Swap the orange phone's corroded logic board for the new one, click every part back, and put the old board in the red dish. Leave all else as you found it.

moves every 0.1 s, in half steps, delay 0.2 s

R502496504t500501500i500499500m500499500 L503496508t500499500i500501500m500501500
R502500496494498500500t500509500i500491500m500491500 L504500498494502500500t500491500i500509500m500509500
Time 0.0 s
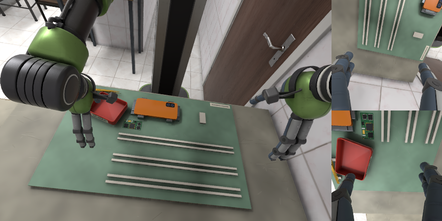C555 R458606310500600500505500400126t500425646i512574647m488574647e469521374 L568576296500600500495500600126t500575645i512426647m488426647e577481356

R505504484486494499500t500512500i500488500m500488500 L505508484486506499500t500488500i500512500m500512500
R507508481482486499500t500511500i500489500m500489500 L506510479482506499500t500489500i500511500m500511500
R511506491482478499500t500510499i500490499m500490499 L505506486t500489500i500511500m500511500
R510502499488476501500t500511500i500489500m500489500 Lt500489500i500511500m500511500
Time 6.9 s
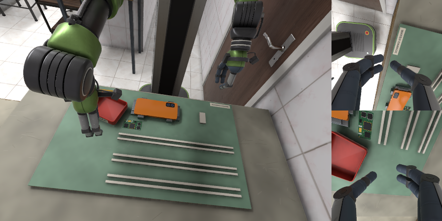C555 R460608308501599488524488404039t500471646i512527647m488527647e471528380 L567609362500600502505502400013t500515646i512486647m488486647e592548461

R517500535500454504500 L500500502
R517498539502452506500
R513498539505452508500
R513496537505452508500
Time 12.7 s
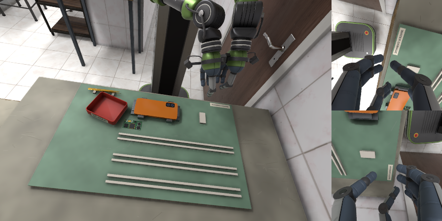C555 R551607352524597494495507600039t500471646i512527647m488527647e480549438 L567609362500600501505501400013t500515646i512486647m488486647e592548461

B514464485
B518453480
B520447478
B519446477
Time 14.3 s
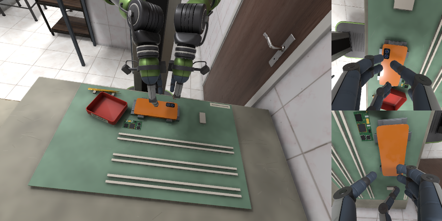C555 R503607337524597492506507600039t500471646i512527647m488527647e441549429 L520609344500600501494501400013t500515646i512486647m488486647e555548441

hold
hold
hold
hold
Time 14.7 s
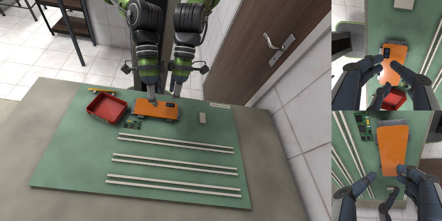C555 R503607337524597492506507600039t500471646i512527647m488527647e441549429 L520609345500600501494501400013t500515646i512486647m488486647e555548441

R496506503 L496506503
R497516505500502500500 L496516503500502500500
R493532505 L494530503
R493544505500504500500 L493542503500504500500
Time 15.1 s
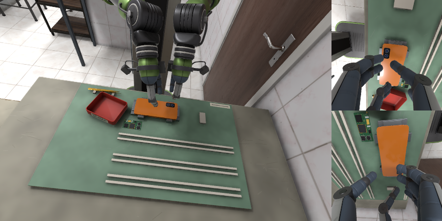C555 R503608337524597492506507600039t500471646i512527647m488527647e441549429 L520609345500600501494501400013t500515646i512486647m488486647e555548441

R491544506 L493542503
R493536505 L493534503
R495522505500502498500 L494518503500502500500
L496508503
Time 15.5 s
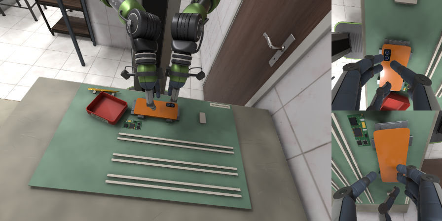C555 R502614338523597492507507599039t500471646i512527647m488527647e440549430 L519616345500600502492502400013t500515646i512486647m488486647e555548440

R498502502
hold
hold
R500508502 L500508502
R500518502 L500516502
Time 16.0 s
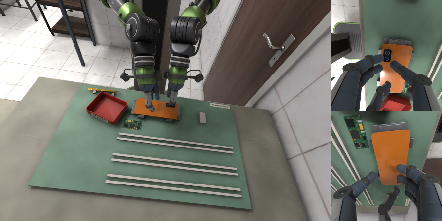C555 R501616338524597491508507599039t500471646i512527647m488527647e440549430 L518617345500600502492502400013t500515646i512486647m488486647e555548439

R500532502500500502500 L500528502
R502538502 L502536502
R501536504 L502532502
R501530506 L501526504
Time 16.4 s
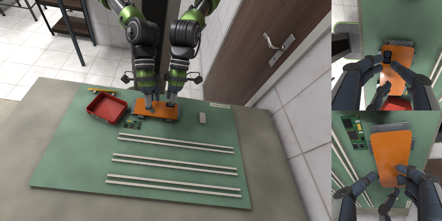C555 R501620338524597491508507599039t500471646i512527647m488527647e441549429 L518620345500600502492502400013t500515646i512486647m488486647e555548439

R499522506 L500516502
R499518506 L498512502
hold
Ri500502501
